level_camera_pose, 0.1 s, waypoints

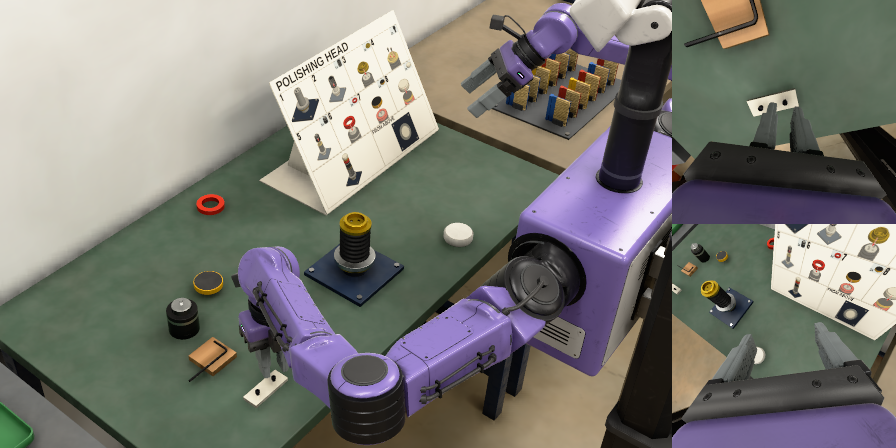R 281 959 1578, -71 71 -3, -3 0 100, 82. L -93 1164 1053, 0 100 0, 90 0 43, 22. Base. Camera 1215, 1 63 78, 100 -1 0
R570740644429571497497500600082 L477791513500600500590500543022 B500500500

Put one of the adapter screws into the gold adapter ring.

L477795513500600501591500542022
